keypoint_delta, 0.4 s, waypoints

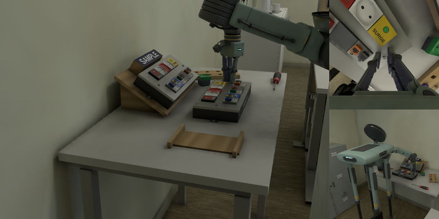R 253 402 1420, 0 100 0, -51 0 86, 17. Base. Camera 464, -1 35 94, 100 1 0

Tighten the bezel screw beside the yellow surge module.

R501500499496500518506500484 B499500500
